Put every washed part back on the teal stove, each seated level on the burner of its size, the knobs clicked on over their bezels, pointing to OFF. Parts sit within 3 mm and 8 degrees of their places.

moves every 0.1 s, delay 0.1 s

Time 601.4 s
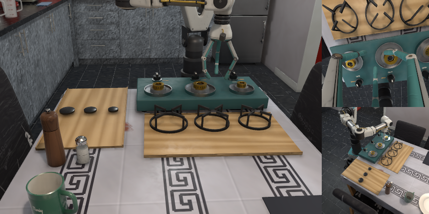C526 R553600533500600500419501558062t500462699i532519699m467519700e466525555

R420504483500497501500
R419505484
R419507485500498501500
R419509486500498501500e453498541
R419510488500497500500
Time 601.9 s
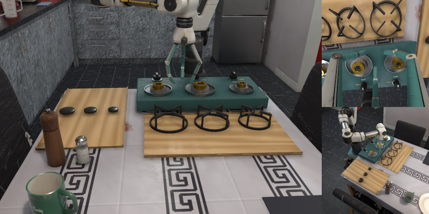C526 R518602524500600500417500555063t500462699i532519699m467519700e441526570

R418510489500497500500
R418511490500497500500
R419513491500497501500
R419514492
R419515493499498501500
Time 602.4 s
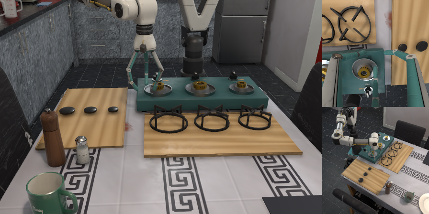C526 R482607519501600500414500551063t500462699i532519699m467519700e425525587

R419516495499498501500
R420518496499497501500
R423520498500497501500
R429521498
R445520500500498500500
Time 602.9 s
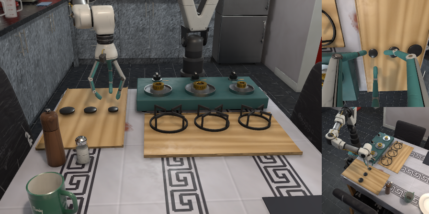C526 R447615516500600500412500548063t500462699i532519699m467519700e418526599

R461518501
R480511501
R491504501499500501500
hold
hold
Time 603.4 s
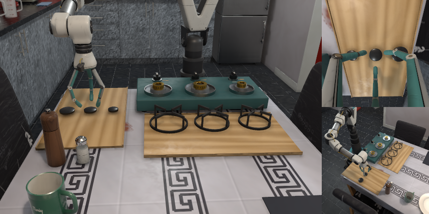C526 R431622515500600501411500546063t500462699i532519699m467519700e416526601

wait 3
R502498501
hold
hold
R502504501
R502510501
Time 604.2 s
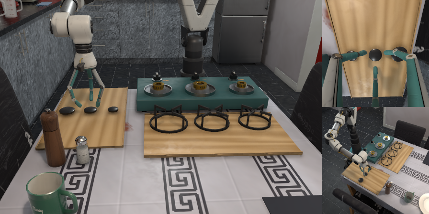C526 R431622515500600500411500547063t500462699i532519699m467519700e416526601

R501516502
R501516502
R501513502
R501509501
hold
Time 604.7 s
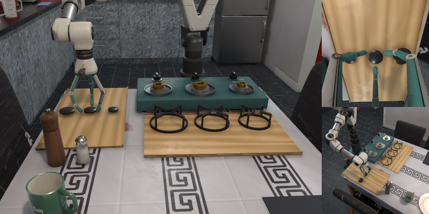C526 R431628515500600500412500547063t500462699i532519699m467519700e417527600

hold
hold
hold
Rt500505500i496498500m505497499
hold
Rt500505500i496498500
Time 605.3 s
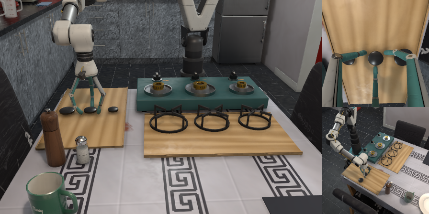C526 R431630515500600500411500547061t500463699i532518699m468519700e417528600

Rt500505500i496498500m504498500
Rt500505500i496498500m503498500
Rt500505500i496498500m503498500
Rt500505500i500499500m499500500
Rt500504499i494496499m506497499
